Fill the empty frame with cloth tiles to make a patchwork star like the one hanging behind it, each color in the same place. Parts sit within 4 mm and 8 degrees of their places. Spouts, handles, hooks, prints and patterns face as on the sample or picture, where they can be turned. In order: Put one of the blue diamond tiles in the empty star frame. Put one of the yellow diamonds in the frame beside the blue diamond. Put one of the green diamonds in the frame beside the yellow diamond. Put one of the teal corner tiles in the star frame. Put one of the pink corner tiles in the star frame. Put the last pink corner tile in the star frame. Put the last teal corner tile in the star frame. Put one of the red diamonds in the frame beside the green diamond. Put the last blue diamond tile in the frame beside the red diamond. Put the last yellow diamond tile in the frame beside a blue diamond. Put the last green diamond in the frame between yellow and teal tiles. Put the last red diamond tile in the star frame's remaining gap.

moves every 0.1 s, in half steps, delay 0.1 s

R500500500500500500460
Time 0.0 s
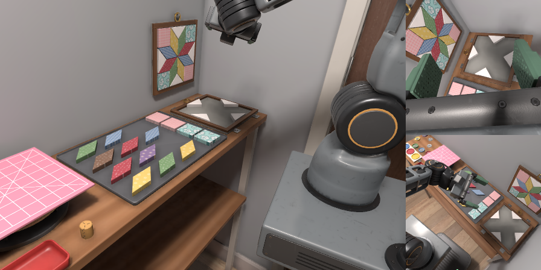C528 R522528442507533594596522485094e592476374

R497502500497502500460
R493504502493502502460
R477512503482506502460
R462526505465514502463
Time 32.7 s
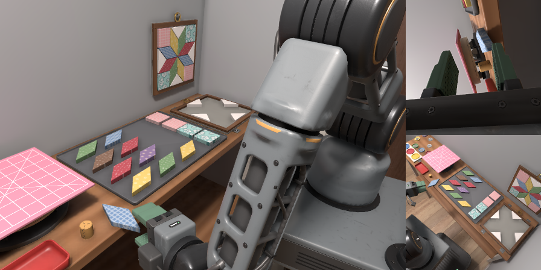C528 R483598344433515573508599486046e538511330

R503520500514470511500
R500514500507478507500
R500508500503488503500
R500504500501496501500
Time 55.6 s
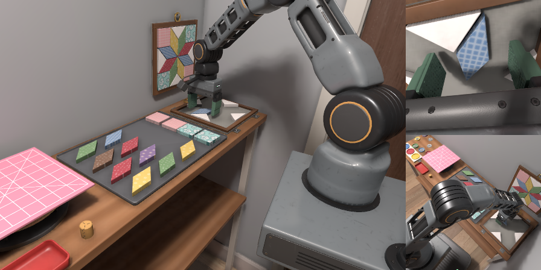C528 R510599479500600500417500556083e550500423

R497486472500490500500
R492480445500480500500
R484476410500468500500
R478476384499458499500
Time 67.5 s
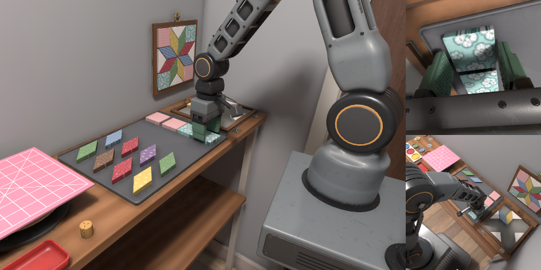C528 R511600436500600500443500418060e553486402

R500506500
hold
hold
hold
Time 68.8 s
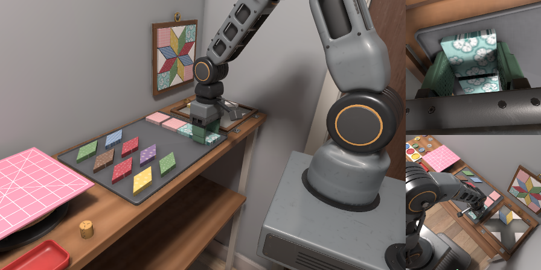C528 R511602436500600500443500418056e552487402

R500490500
R500488500
R500490500
R500494500
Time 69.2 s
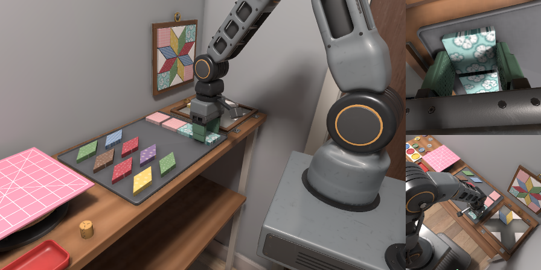C528 R511600436500600500443500418056e553486402

hold
hold
R499492499500502500489
R494484492500506500500
R475474462501520499500
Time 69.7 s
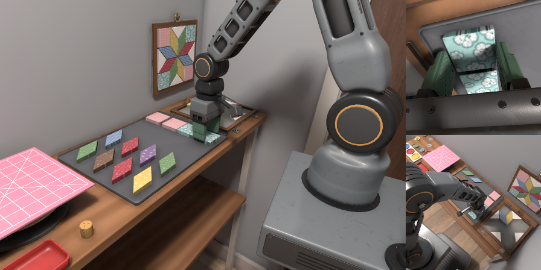C528 R511599436500600500442500418056e554485401

R456470430501538499500
R439474405503552500500
R430486394500562500500
R427500388500564500500
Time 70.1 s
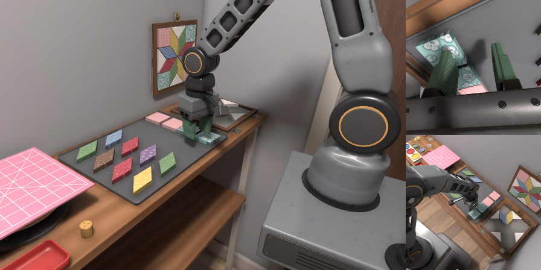C528 R502594423500600501424501435045e554483394

R430512391500560500500
R447516419500546500500
R468514450499528501500
R485508478499512501500
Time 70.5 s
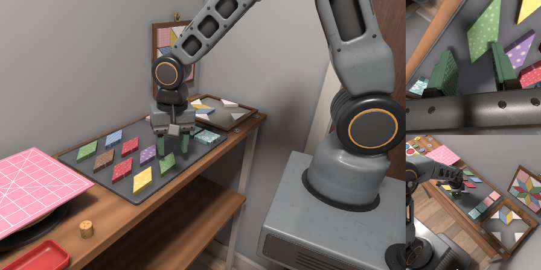C528 R488595401501600501404501472045e546485386

hold
hold
hold
hold
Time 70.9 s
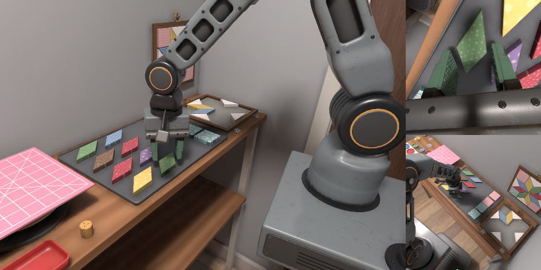C528 R487596398500600500403500477045e545486385

R501508501
R501518501
R501528501
R501530501
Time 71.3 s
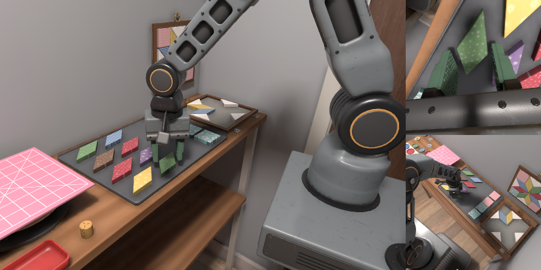C528 R487598399500600500403500477045e544487386

R501524501
R500518500
R500510500
hold
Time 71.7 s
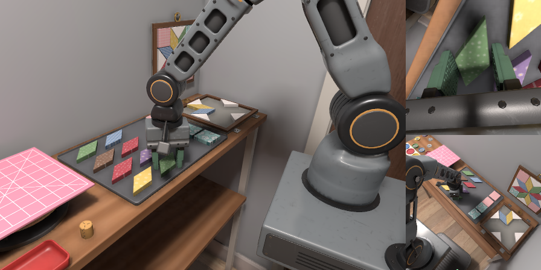C528 R487603399500600500403500477045e541489387

hold
R500502500500500500492
hold
hold
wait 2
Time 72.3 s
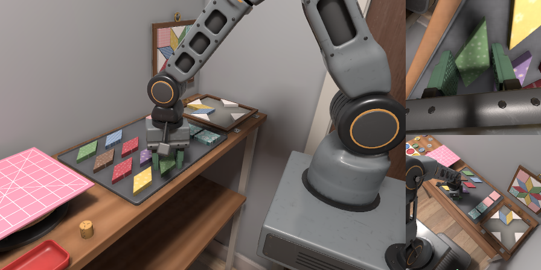C528 R487603399499600500403499477040e541489387

hold
hold
R501502499500500500497
hold
R501502499500500497500
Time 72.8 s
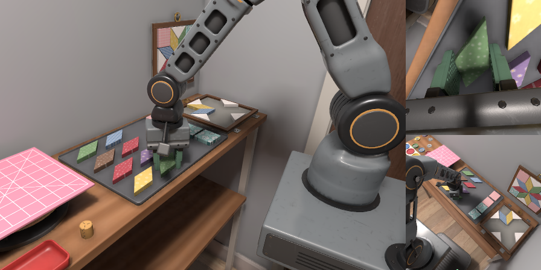C528 R487603399499600500403499477039e541489387

hold
hold
R500498500
R500490500
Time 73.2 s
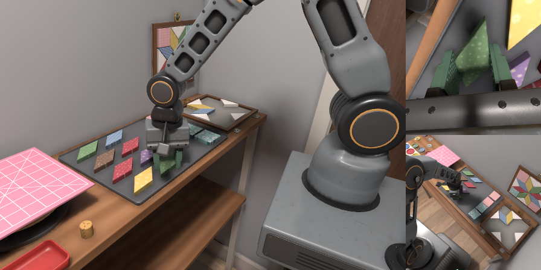C528 R487603399500600500403500477039e541489387

R500478500
R501470501
R502466504
R502466507500498500500
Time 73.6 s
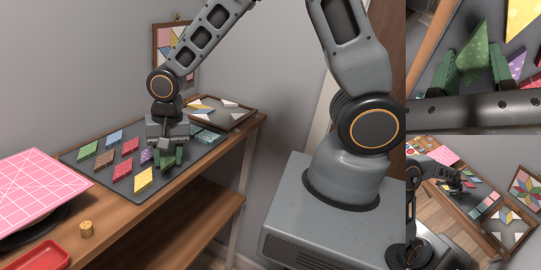C528 R487599399500600500403500477039e543487386

R503470514500496500500
R506478525500494500500
R511488544500492500500
R514496558500488500500
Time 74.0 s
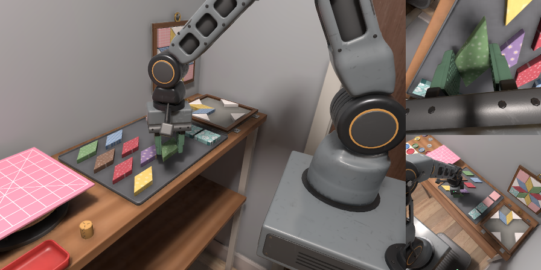C528 R488593402500600500403500475039e547485386

R518500570500484500500
R522500582500482500500
R523500589500480500500
R525500593500480500500
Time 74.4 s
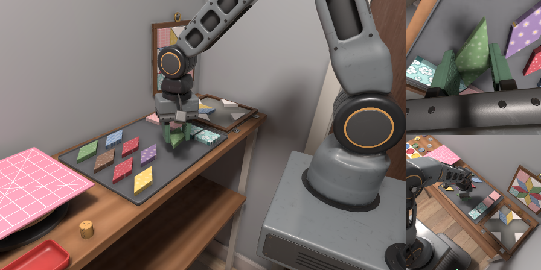C528 R492592417500600500407500464039e549485392

R525500593500480500500
R525500593500480500500
R525500593500478500500
R523502594500478500500
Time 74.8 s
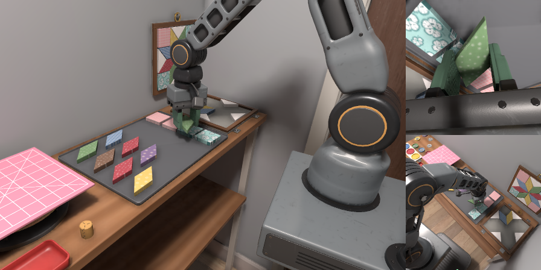C528 R497592437500600500413500450039e550487400

R523500594500480500500
R525500596500480500500
R525500596500478500500
R523502594500478500500
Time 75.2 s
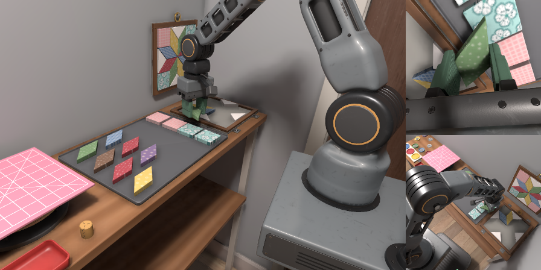C528 R502592457500600500422500437039e550491410

R523500594500480500500
R525500593501480501500
R523502589503480500500
R522504582501482499500
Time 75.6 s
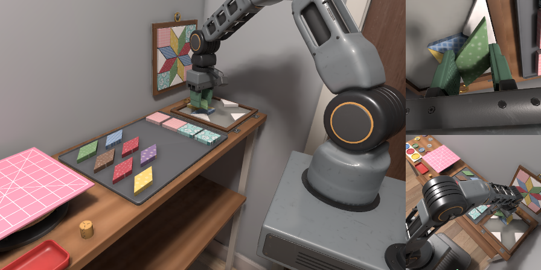C528 R508592478500600499433499426039e551497420

R518504570500484500500
R515504559500488500500
R509502542500492500500
R505504527500494500500
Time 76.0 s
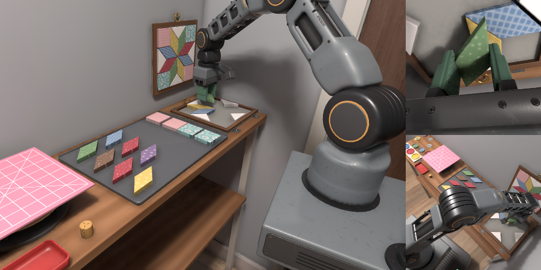C528 R512593493500600500442500418039e551505429

R505502515
R502502507
R500500503
hold
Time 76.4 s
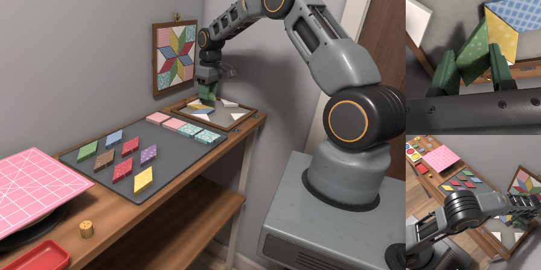C528 R513593497500600499444500417039e551507432

hold
R500504500
R500510500
R501516499
R501518499
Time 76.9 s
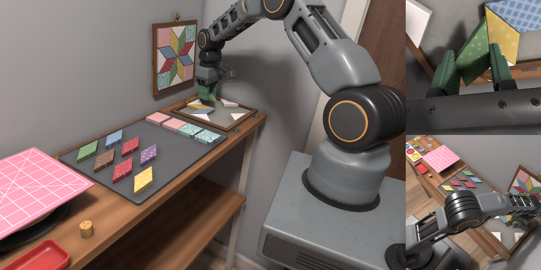C528 R513594497500600500444500417039e551508432

R500518500
R500518500
R500512500
R500506500
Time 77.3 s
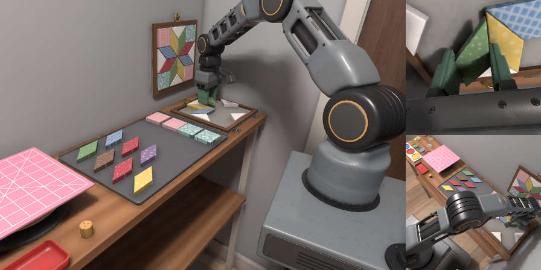C528 R513598497500600500444500417039e551509433

hold
hold
hold
R500500500501498501540
R500500500501498501540
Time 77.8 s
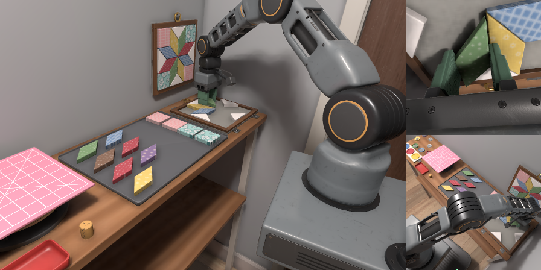C528 R513599497500600500444500417039e551510433

R500500500500500500540
R499500499499502499540
R499500499500500500534
R500500500
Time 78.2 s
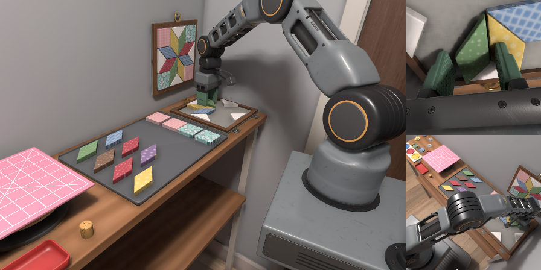C528 R513599497500600500445500417058e551510433

R501500501500500500500
hold
hold
hold
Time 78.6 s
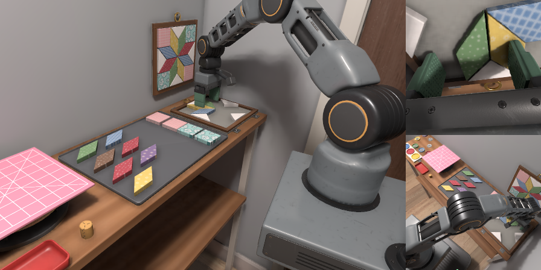C528 R513599497500600500445500417083e551510433

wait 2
R500496497500500500477
R500492492
R499486472
R499480446
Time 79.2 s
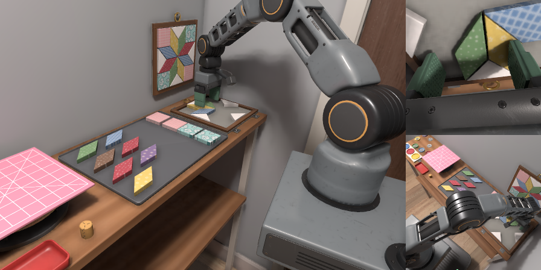C528 R513598496500600500445500417083e551509432

R500476414
R499476388500502500500
R499482374
R499488368
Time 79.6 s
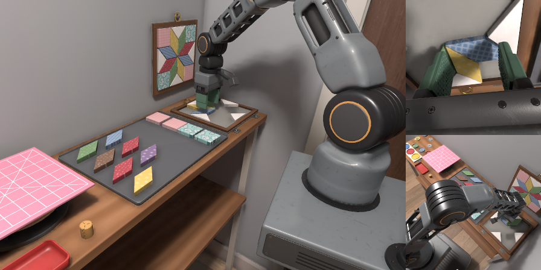C528 R512594476500600501444500417060e553497422

R499498368499502499500
R499506371
R500512381
R499512397500502500500
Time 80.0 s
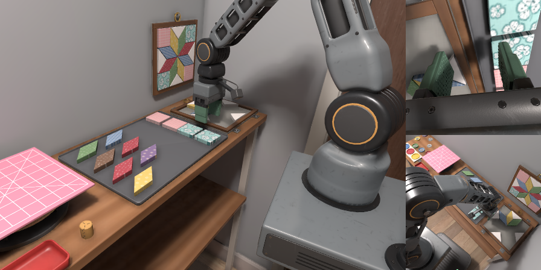C528 R512594449500600501443500418060e555487406

R500510431
R499508463
R500506486
hold
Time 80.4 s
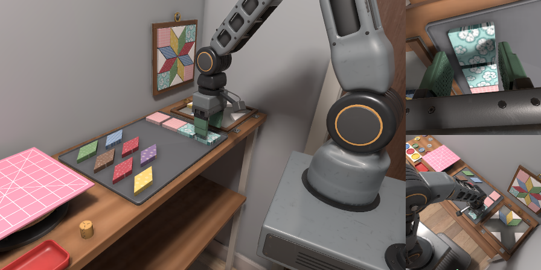C528 R512596436500600501442501418060e556484399

hold
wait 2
R499506501
R496514504
R496522504
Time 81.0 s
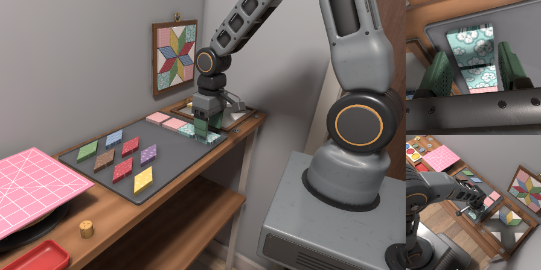C528 R512596436500600500443500418060e556484399

R497526503
R497522500
R497514500
R500506500
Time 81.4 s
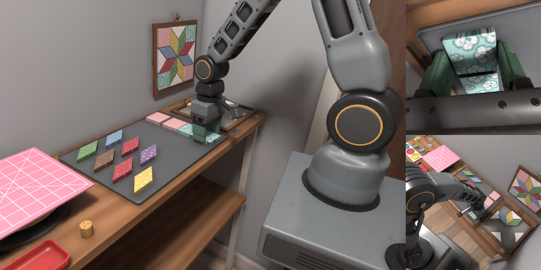C528 R511601436500600500442500418060e553486402

hold
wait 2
R500500500500500500496
hold
hold
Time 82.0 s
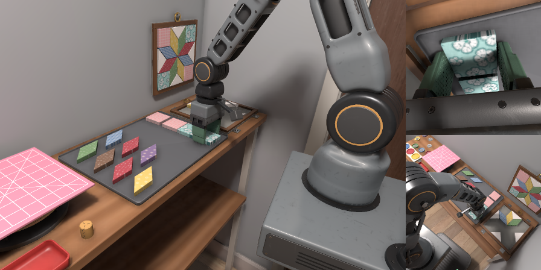C528 R511602436500600500443500418060e552486402

hold
hold
hold
R500496500
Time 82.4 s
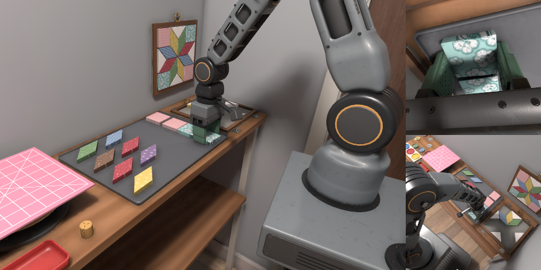C528 R511602436500600500443500418056e552486402

R500490500
R500488500
R500488500
hold
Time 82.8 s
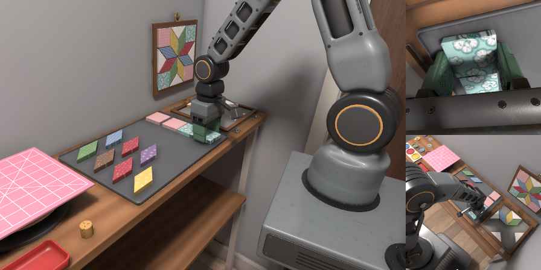C528 R511601436500600500443500418056e553486402

hold
hold
R499494501
R500488500
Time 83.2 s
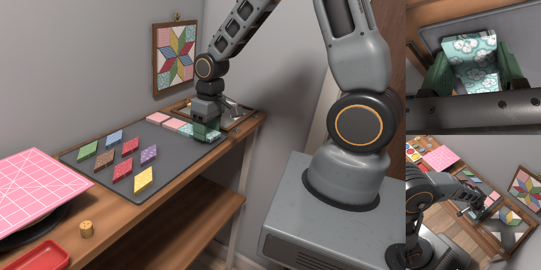C528 R511600436500600500443500418056e554485401

R500480500
R503476503
R509474520
R518478539500498500500
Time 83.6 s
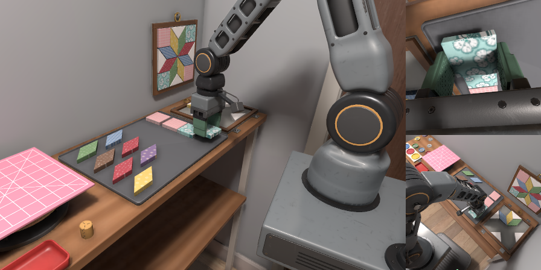C528 R511596436500600500443500418056e556484400

R530486562
R540494577500498500500
R543502583
R540504580500498500500
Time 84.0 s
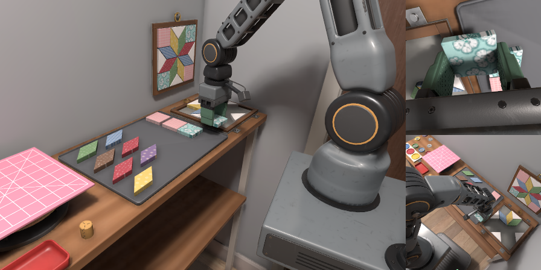C528 R517592449500600500444500417056e559484403

R530504562
R521504539
R510502518
hold
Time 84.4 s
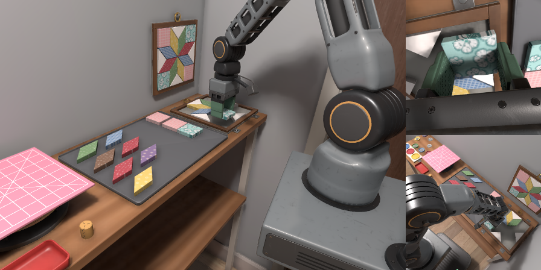C528 R524593462500600500444500417056e560487410

hold
hold
R497506500
R497512500
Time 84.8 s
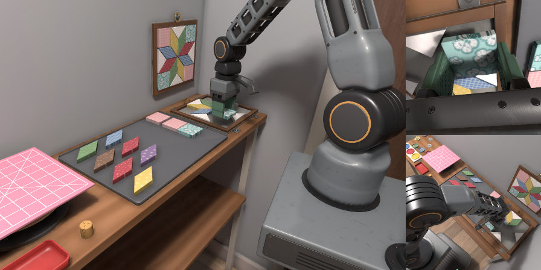C528 R525593463500600500444500417056e560487411

R497518500
R499522499
R499524499
R499520499
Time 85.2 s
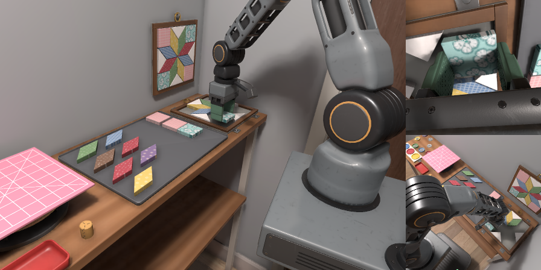C528 R524597463500600500444500417056e559488412

R500514500
R500508500
R500504500
hold
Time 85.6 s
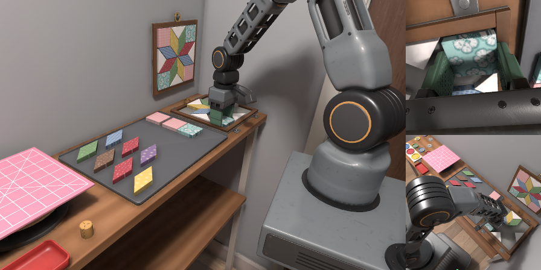C528 R524600463500600500444500417056e558490414

R500500500
hold
hold
R499500501
R500500503500502500500
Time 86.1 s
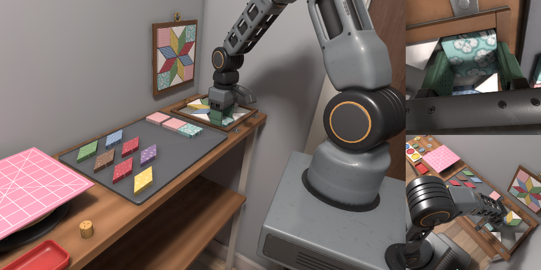C528 R524600463500600501444500417056e558490414

R499500501
hold
R500500500
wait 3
R500500500500500500504
hold
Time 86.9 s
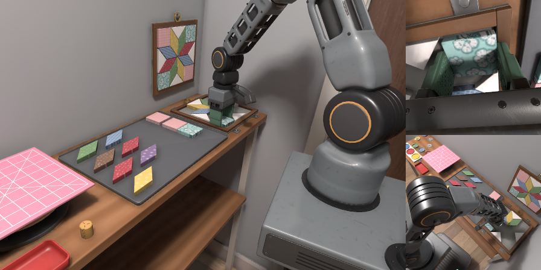C528 R524600463500600500444500417056e557490414

hold
hold
hold
hold
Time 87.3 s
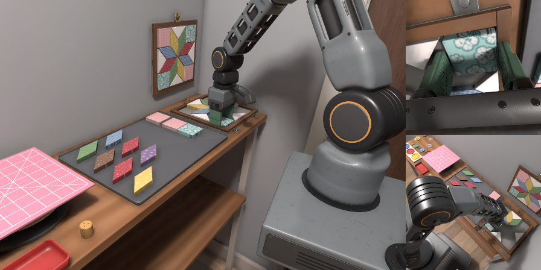C528 R524600463500600500444500417060e557490414

R499496501
R497490500
R480484500
R452476498
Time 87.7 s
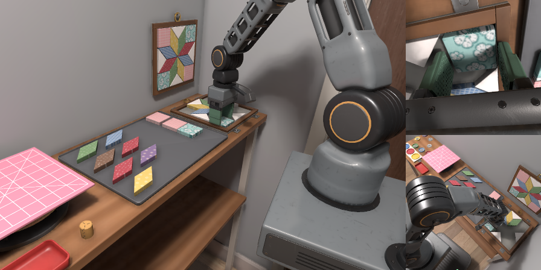C528 R523599463500600500444500417060e558490414

R419472497499498499500
R394472498
R380482498500496500500
R374494498
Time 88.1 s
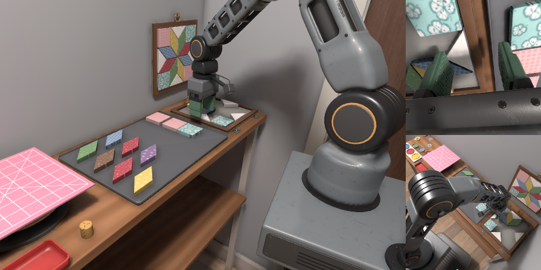C528 R504593462500600500445500417060e552492413

R377506498
R383514498500498500500
R407516499
R439512500500498503500
